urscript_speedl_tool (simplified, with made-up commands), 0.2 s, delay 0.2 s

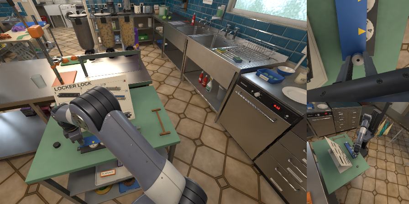R -390 638 390, -1 100 0, 53 0 -85, 25. Base. Camera 693, 0 67 74, 100 0 0

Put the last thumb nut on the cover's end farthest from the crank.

speedl(in_tool([0.000, -0.001, 0.032, 0.00, 0.00, 0.00]), a=5)
rq_move(255)
set_base([0.000, 0.000, 0.00])
